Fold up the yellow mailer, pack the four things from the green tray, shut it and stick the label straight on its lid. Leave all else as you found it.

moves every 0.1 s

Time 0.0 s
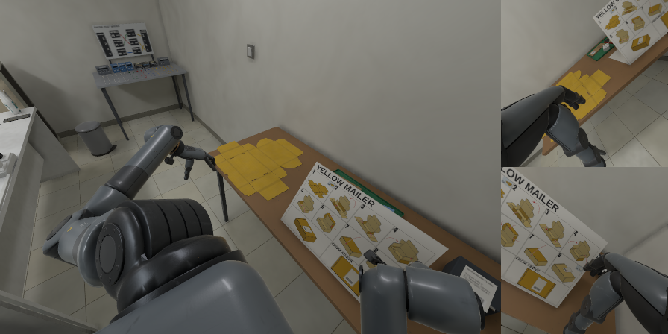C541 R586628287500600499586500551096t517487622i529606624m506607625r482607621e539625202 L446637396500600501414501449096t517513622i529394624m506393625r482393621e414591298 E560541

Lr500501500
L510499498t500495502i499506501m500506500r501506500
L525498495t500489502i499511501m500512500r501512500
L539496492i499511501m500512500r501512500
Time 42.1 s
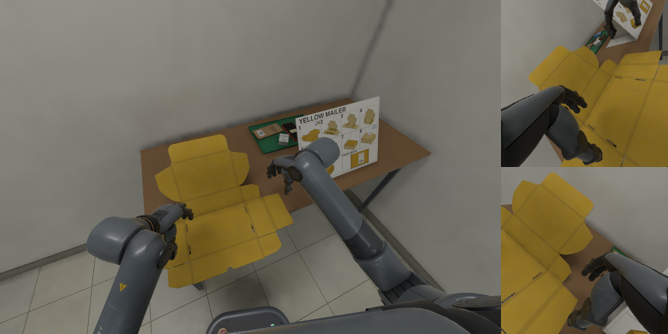C548 R524634351495599488451508587073t517502623i528591625m506592625r483591621e580617264 L448635308501600500483500402078t517500623i528406625m506406625r483406621e433619202 E493549

Le538510504
L499501500e533508505
L499501499e510506503
R499500500 Le505504502
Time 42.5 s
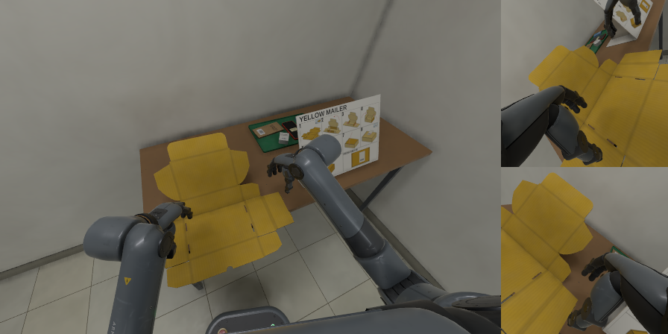C548 R524632351495599488451508587073t517502623i528591625m506592625r483591621e580616265 L448633307500600499483500402078t517500623i528406625m506406625r483406621e445621204 E493549

R499500500 Le510503503
hold
hold
hold
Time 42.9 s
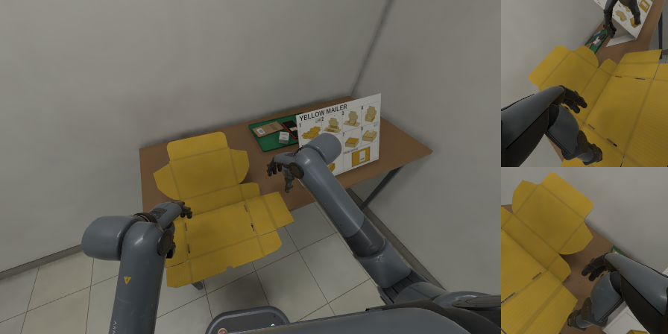C548 R524631351495599488451508587073t517502623i528591625m506592625r483591621e580616265 L448633307500600499483500402078t517500623i528406625m506406625r483406621e448621204 E493549

hold
hold
R500500501 L500500501 B499500500
R500500502 L500500503 B498500500
R500500504 L500500504 B496500500
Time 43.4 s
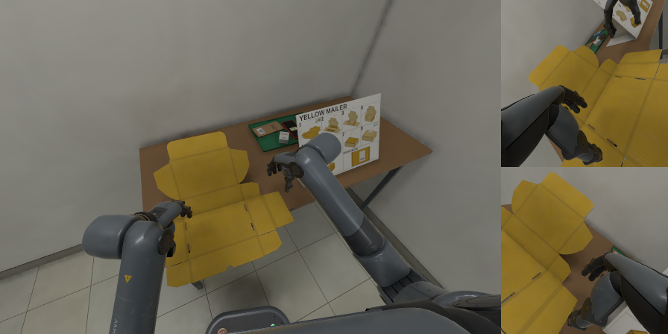C548 R524631352495599488451508587073t517502623i528591625m506592625r483591621e580616266 L448633308500600499483500402078t517500623i528406625m506406625r483406621e447621205 E493549

R500500505 L500500506 B495500501
R500499506 L499500507e520502511 B493500501
R499499508 L499500507e515502511 B492500501
R500500509 L500499509e499503511 B491500501
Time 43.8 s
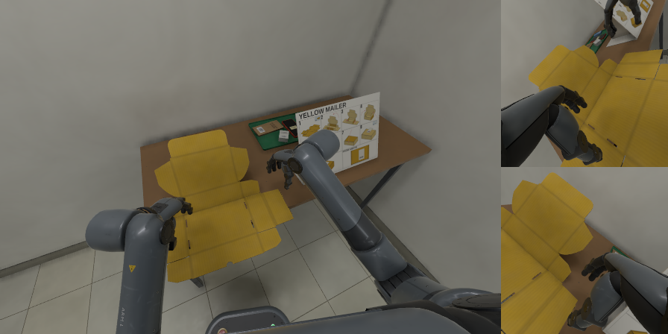C548 R524631355495599488451508587073t517502623i528591625m506592625r483591621e579616269 L448632311500600499483499402078t517500623i528406625m506406625r483406621e451622209 E493549

R500500510 L499500510e491503512 B490500502
R499500511 L498500512e493503512 B489500502
R499499512 L499500513e494503514 B488500503
R500500512500501500500 L500500514e495503515 B487500502
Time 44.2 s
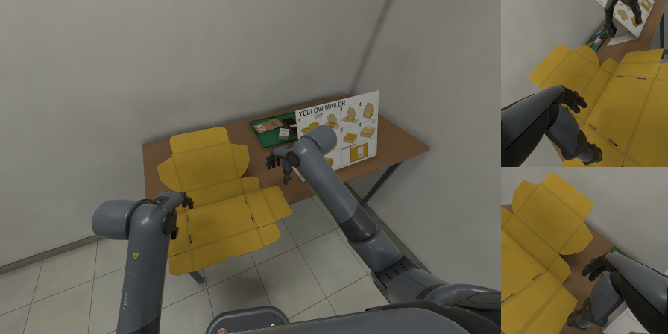C548 R524631360495599488451508587073t517502623i528591625m506592625r483591621e579614272 L447633317500600499483499402078t517500623i528406625m506406625r483406621e448623215 E493549

R500500513 L500500514500501500500 B486500502
R501500514 L500500515 B485500502
R500499516 L500500516 B484500503
R500500516 L500499517 B484500503
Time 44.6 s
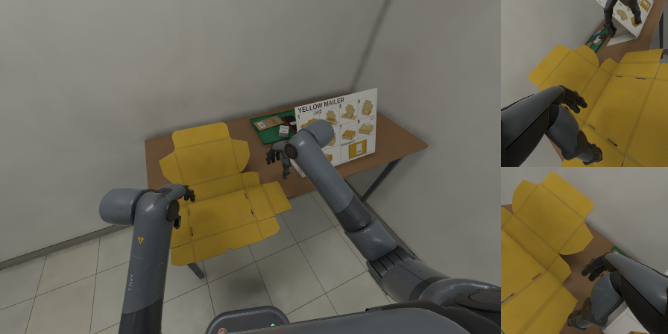C548 R524631367495599488452508587073t517502623i528591625m506592625r483591621e577613277 L447633324500600499482499402078t517500623i528406625m506406625r483406621e447624222 E493549

R500500516 L499499517 B484500503
R501500516500501500500 L499500518 B483500503
R501499516 L500500518500501500500 B483500503
R501499516 L500500518 B483500502
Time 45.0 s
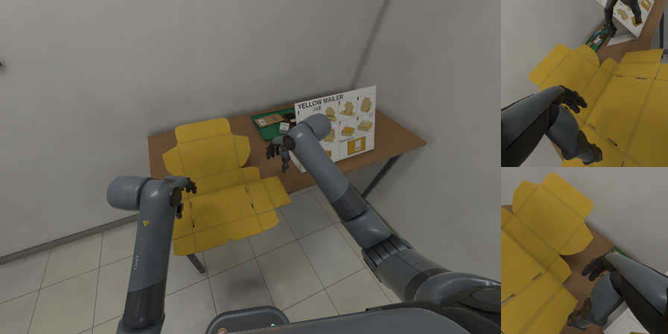C548 R524631374495599488453508588073t517502623i528591625m506592625r483591621e575611283 L447632331500600499481499402078t517500623i528406625m506406625r483406621e446625230 E493549

R501500516501501500500 L500500518 B483500502
R501500517 L501500518501501500500 B483500503
R501500516 L500499518 B483500503
R500500516 L499500517 B483500503
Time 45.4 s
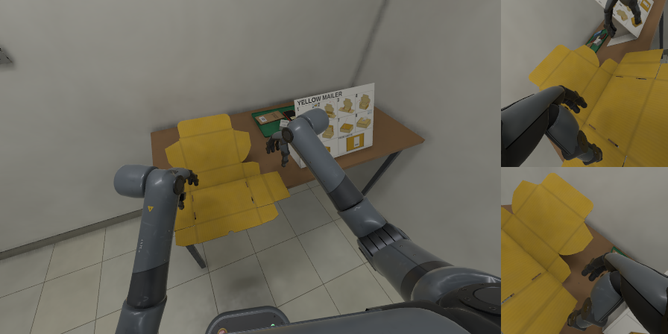C548 R524631381495599488453508588073t517502623i528591625m506592625r483591621e573608288 L447632339500600499480499402078t517500623i528406625m506406625r483406621e444624238 E493549

R500500515500501500500 L500500516 B484500502
R501500514 L501500516 B485500502
R502500515 L501500516500501500500 B485500502
R502500514 L500500515 B486500502
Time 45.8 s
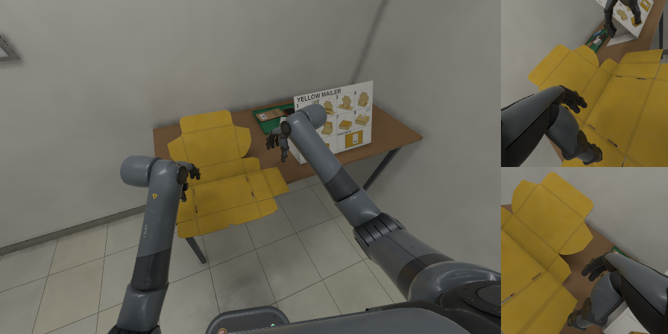C548 R525631387494599488454508588073t517502623i528591625m506592625r483591621e571605292 L447633346500600499479499402078t517500623i528406625m506406625r483406621e443623244 E493549

R501499512 L500499514 B487500502
R500499511 L500500512 B488500502
R500500511500501500500 L500500511 B489500502
R501500510 L501500511 B490500502
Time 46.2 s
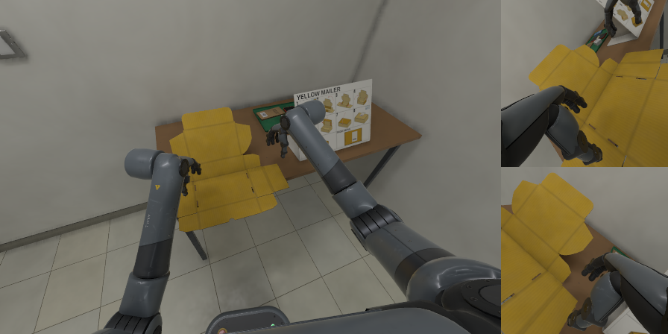C548 R525631392494599488455508589073t517502623i528591625m506592625r483591621e570602296 L447632351500600499479499402078t517500623i528406625m506406625r483406621e443622249 E493549

R501500508 L501500509 B492500501
R501500507 L501500508500501500500 B493500501
R501500506 L501500507 B494500501
R501500504 L500500505 B495500500
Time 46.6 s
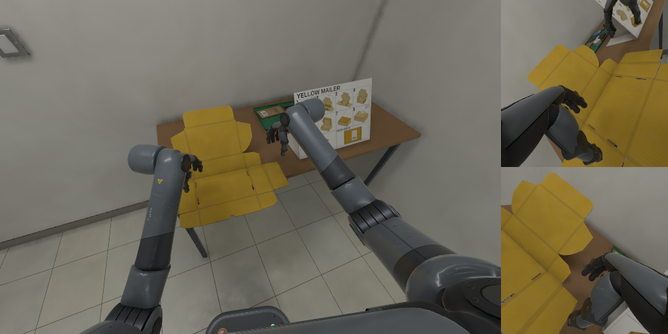C548 R525631395494599488455508589073t517502623i528591625m506592625r483591621e569601297 L448633354500600499478499402078t517500623i528406625m506406625r483406621e442621252 E493549

R502500502 L500499503 B497500500
R501500502 L500500502 B498500500
R501500501500501500500
hold
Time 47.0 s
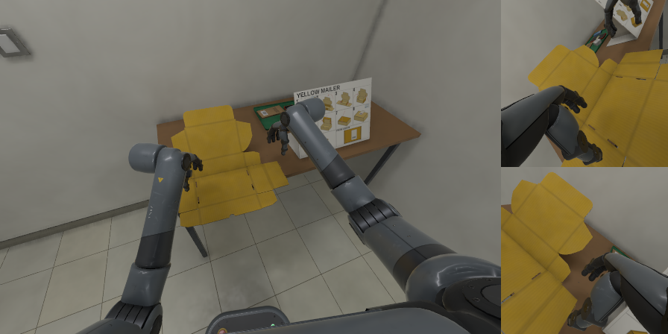C548 R526631395494599488456508589073t517502623i528591625m506592625r483591621e568600298 L448633355500600499478499402078t517500623i528406625m506406625r483406621e442621252 E493549

L500500500
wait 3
R500499500
Re500503501 L500499500e500504502
Re501506502 Le500507504
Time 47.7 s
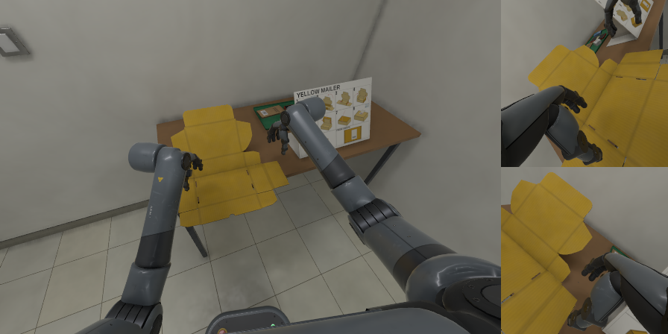C548 R526630395494599488456508589073t517502623i528591625m506592625r483591621e569599298 L448631355500600499478499402078t517500623i528406625m506406625r483406621e442620253 E493549

Re501508502 Le500509505
Re501508503 L500499500e500510506
Re501510503 Le499512507
Re501512504 Le499513508
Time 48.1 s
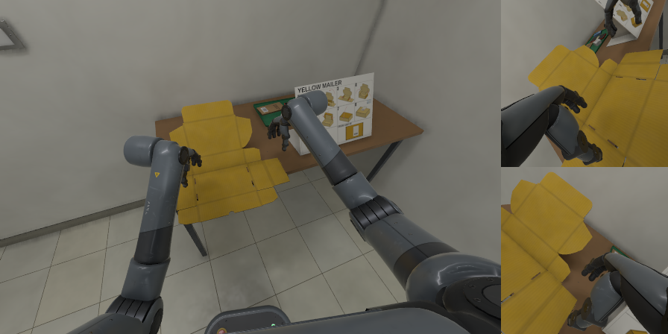C548 R526624395494599488456508589073t517502623i528591625m506592625r483591621e569598299 L448626355500600499478499402078t517500623i528406625m506406625r483406621e442619255 E493549

Re500513504 Le500514509
Re500514505 Le500515510
R500499500e501514506 Le500516511
Re501514506 L500499500e499516512
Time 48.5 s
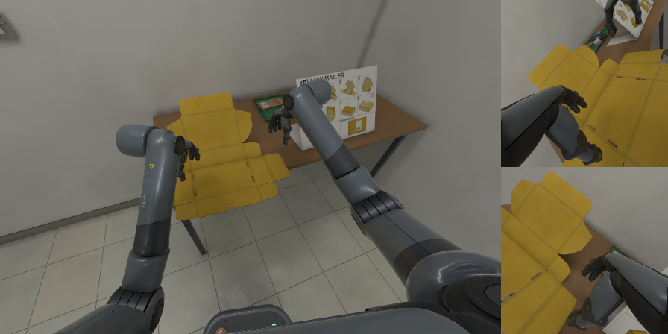C548 R526616395494599488456508589073t517502623i528591625m506592625r483591621e569595301 L448617355500600499478499402078t517500623i528406625m506406625r483406621e442617259 E493549

Re500514506 Le499516512
Re500514506 Le500515512
Re500513506 Le500515512
Re500513506 Le500514513
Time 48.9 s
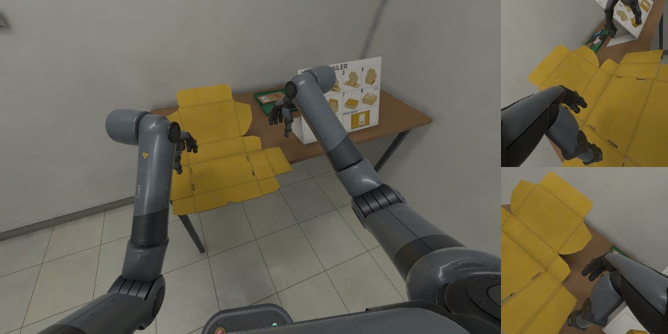C548 R526607395494599488456508589073t517502623i528591625m506592625r483591621e569592303 L448608355500600499478499402078t517500623i528406625m506406625r483406621e442615264 E493549

Re499513506 L500500500e500514513
Re499513506 Le500514513
R500500500e499512506 L500500500e500514513
Re499511506 Le500512512
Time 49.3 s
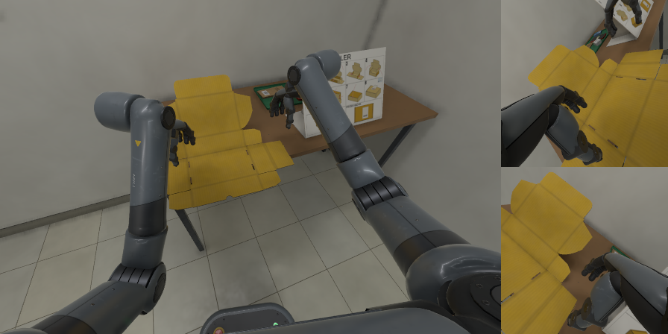C548 R526598395494599488456508589073t517502623i528591625m506592625r483591621e569589306 L448599355500600499478499402078t517500623i528406625m506406625r483406621e442612269 E493549

Re499509505 Le500510510
R500500499e500507504 Le499508508
Re500506503 Le499506506
Re499505502 L500501500e500505505
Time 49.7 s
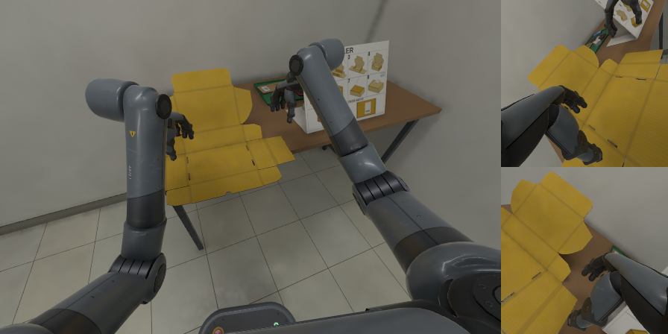C548 R526592395494599488456508589073t517502623i528591625m506592625r483591621e569587307 L448594355500600499478499402078t517500623i528406625m506406625r483406621e441610273 E493549

Le500504503
R500501500
hold
hold
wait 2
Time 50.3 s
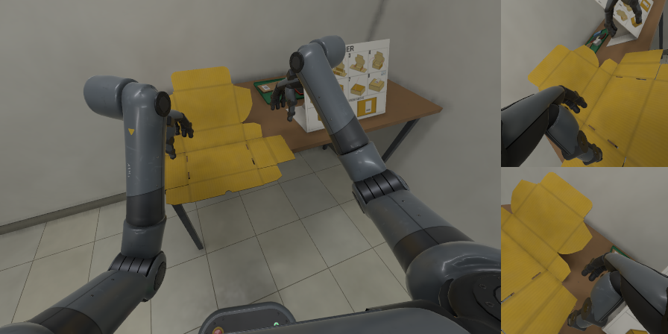C548 R526591395494599488456508589073t517502623i528591625m506592625r483591621e568587308 L448593355500600499478499402078t517500623i528406625m506406625r483406621e441610274 E493549

L502500502500502500500
L507500506501507501500e492498503
L513501512502514503500e483495506
L519503517503521503500e476491508
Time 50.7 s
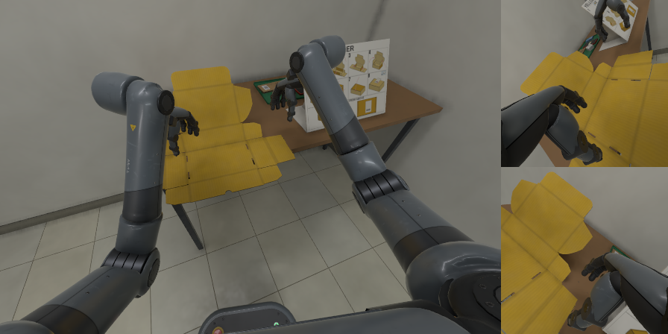C548 R526591395494599488456508589073t517502623i528591625m506592625r483591621e568587308 L452593359497600501464500407078t517500623i528406625m506406625r483406621e438609275 E493549

L522506518502525503500e470487509
L521509517501527502500e466484510
L518512514500526500500e465482509
L513513510499523498500e466481507
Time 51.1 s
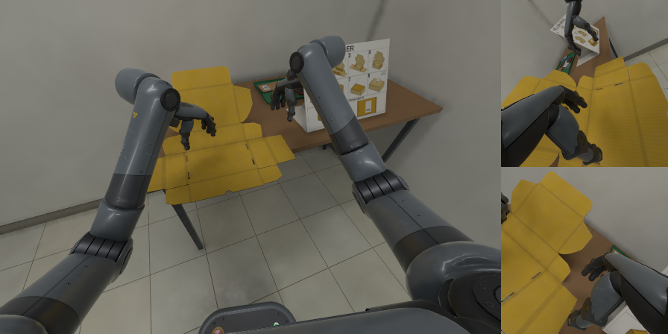C548 R526592395494599488456508589073t517502623i528591625m506592625r483591621e568587308 L460597366495600503432499427078t517500623i528406625m506406625r483406621e424602280 E493549

L507512507498519497500e469481505
L503510504498514497500e475483503
L500507502498509497500e482487501
L499503501499505497500e490493500
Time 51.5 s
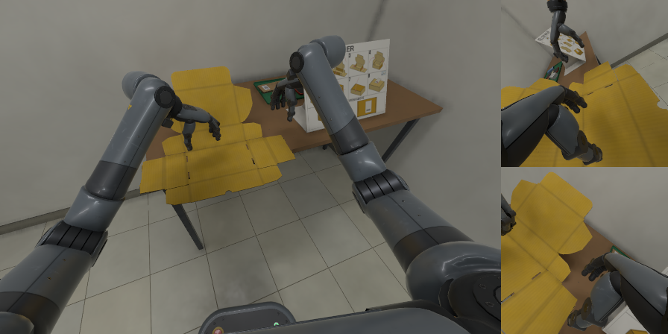C548 R526591395494599488456508589073t517502623i528591625m506592625r483591621e569587308 L461601368499600500420499440078t517500623i528406625m506406625r483406621e414595281 E493549

hold
hold
hold
R493509508499503501500t500504500i500496500m500497500r500497500 L500515500
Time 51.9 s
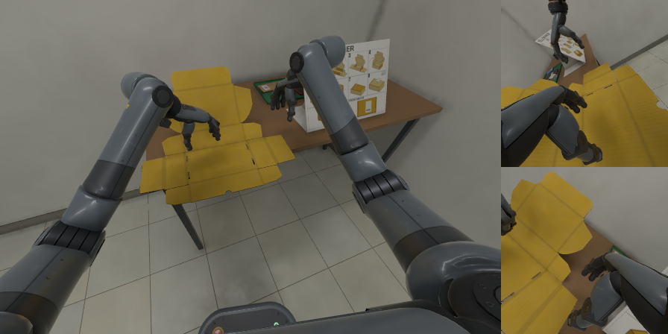C548 R526592396494599488456508590073t517502623i528591625m506592625r483591621e568587308 L461601368500600500419500441078t517500623i528406625m506406625r483406621e413594281 E493549

R487518517498505502500t500506500i499494500m500491500r501492500 L500530500
R483523521498506502500t500506500m500490500r501490500 L500537500
R483523521499507502500t500506500i499495500m500495500r500495500 L500536500
R485520518499506502500t500505500i500495500m500496500r500496500 L500532500
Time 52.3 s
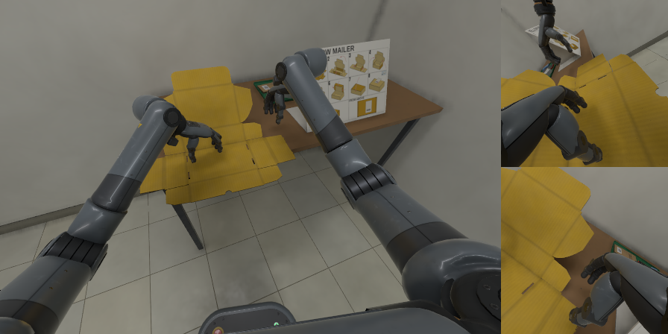C548 R519601404490598485464510593058t517509623i527584625m506583625r484583621e562585310 L461617368500600500419500441078t517500623i528406625m506406625r483406621e413599277 E493549

R488517516499505502500t500503500i500498500m500499500 L500527500500500501500
R490514514500504501500t501513500i499493500m500495500 L500523500
R491512510500504501500t500502500i500499500m500499500 L500518500
R494506506t500510499i499493499m500497499 L499514499
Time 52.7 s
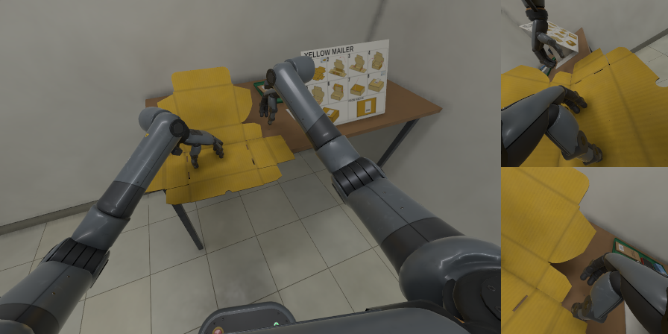C548 R514607409487598485470510595047t517516624i526579625m506580625r484581621e556582313 L461623369500600502419501441077t517500623i528406625m506407624r483406621e414601275 E493549

Rt500496500i500502500m500501500
Rt500496500
R500502502 Lm500498501
Rm500501500 Lm500498502
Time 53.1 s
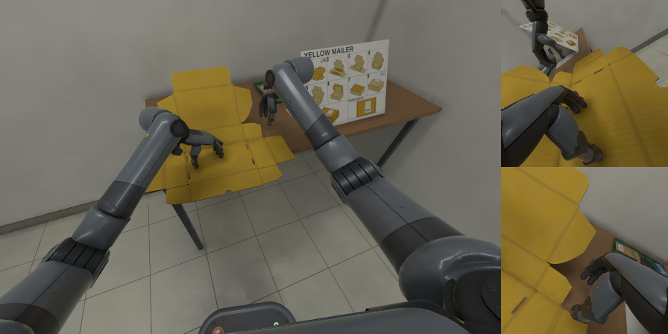C548 R514607410487598485470510595051t517513623i527581625m506581625r484581621e556582313 L461623369500600502420501441078t517501623i528406625m506407624r483406621e414601275 E493549

Lt500500501m500497502
R500502503
R499503504
Lt499500500
Lm500496502
Lm500495502
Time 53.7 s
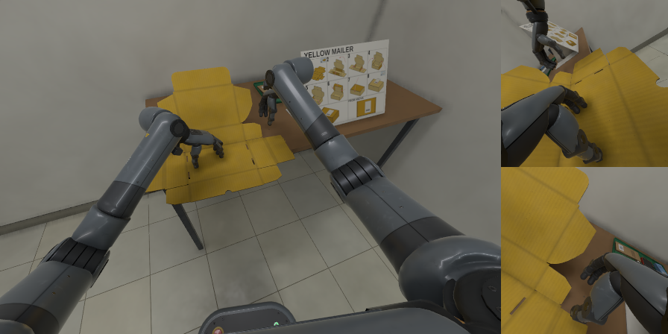C548 R514607410487598485470510595052t517513623i527581625m506581625r484581621e556582313 L461623369500600502420501441077t517500624i528406625m506408624r483406621e414601275 E493549

hold
R498504501
R494515497 Lm500495501
R490525493 Lm500494501
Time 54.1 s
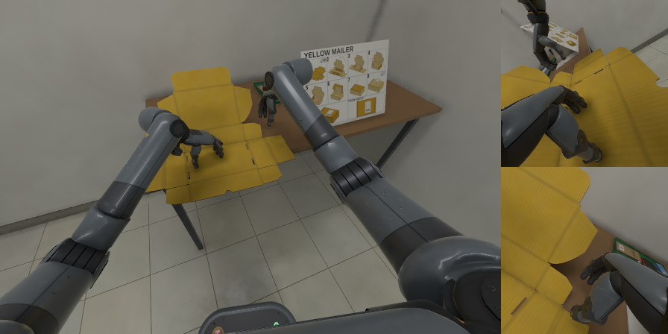C548 R513609409487598486470510595052t517513623i527581625m506581625r484581621e556583313 L461622369500600502420502441077t517500624i528406625m506407625r483406621e414601275 E493549

R488530491
R490524489
R498507483500498500500 Lt499501500m500494501
R503490478500496500500 Lm500493501
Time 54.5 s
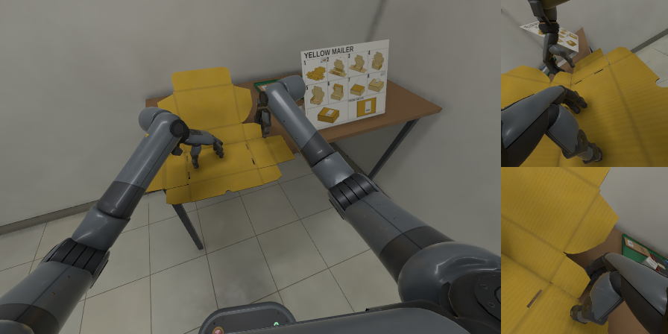C548 R510617403487598486469510594052t517513623i527581625m506581625r484581621e557591308 L461622369500600502420501441077t517500624i528406625m506407625r483406621e414601275 E493549

R499483475500495499500
R490485474501494499500
R479488477502493498500i500499500 Lt499502499
R471492482503493496500 Lm500492501
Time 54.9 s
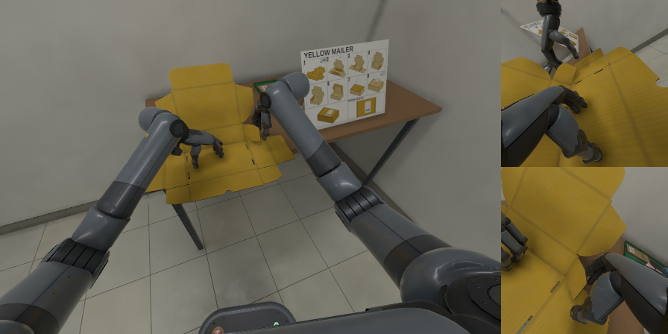C548 R507610392490599488461507592052t517513623i527581625m506581625r484581621e560596304 L461622369500600502420501440077t517500624i528406625m506407624r483406621e413601275 E493549

R466498489505493492500
R465503496507494488500
R466509503507497489500 Lm500492501
R470514508506499492500 Lm500491501
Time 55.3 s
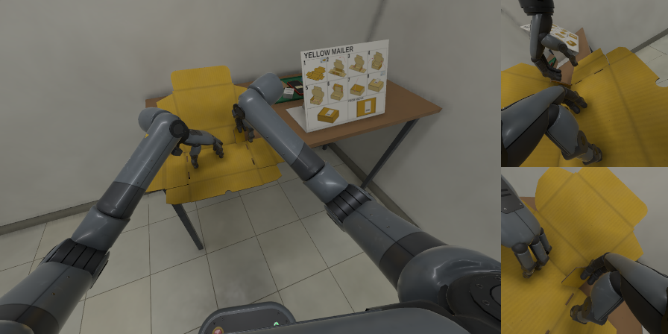C548 R493610389504600497455505589052t517512623i527580625m506581625r484581621e554595305 L461623369500600502420502440077t517500623i528406625m506407624r483406621e414602275 E493549

R478517512
R487514512501500499500
R497502505
R503489498 Lm500491501
